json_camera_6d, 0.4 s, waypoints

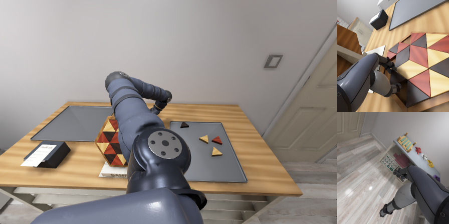R 577 268 -50, 0 80 61, 98 -11 14, 96, tips 15 -12 123, 21 106 124, 4 106 125, -13 107 122, -28 104 102. L -126 84 807, -6 81 58, 89 -22 39, 36, tips 16 -20 124, 23 -72 125, 6 -71 125, -10 -43 56, -22 -42 51. Base. Head 80 37. Camera 597, 0 -80 -60
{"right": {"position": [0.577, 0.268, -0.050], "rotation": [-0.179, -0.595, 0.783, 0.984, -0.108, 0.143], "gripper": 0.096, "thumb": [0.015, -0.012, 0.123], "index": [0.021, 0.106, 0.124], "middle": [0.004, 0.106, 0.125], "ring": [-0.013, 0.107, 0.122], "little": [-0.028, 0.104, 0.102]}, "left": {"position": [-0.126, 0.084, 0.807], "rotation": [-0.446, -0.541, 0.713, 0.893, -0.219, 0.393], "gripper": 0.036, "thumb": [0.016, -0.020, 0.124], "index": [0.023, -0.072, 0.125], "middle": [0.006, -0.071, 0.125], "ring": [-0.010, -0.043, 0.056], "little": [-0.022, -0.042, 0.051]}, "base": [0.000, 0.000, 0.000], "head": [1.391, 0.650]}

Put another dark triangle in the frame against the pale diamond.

{"right": {"position": [0.578, 0.268, -0.049], "rotation": [-0.179, -0.595, 0.783, 0.984, -0.107, 0.143], "gripper": 0.096, "thumb": [0.015, -0.012, 0.123], "index": [0.021, 0.106, 0.124], "middle": [0.004, 0.106, 0.125], "ring": [-0.013, 0.107, 0.122], "little": [-0.028, 0.104, 0.102]}, "left": {"position": [-0.122, 0.087, 0.812], "rotation": [-0.446, -0.543, 0.711, 0.873, -0.087, 0.481], "gripper": 0.021, "thumb": [0.016, -0.026, 0.123], "index": [0.022, -0.068, 0.124], "middle": [0.007, -0.068, 0.124], "ring": [-0.010, -0.043, 0.056], "little": [-0.021, -0.042, 0.051]}, "base": [0.000, 0.000, 0.000], "head": [1.390, 0.649]}
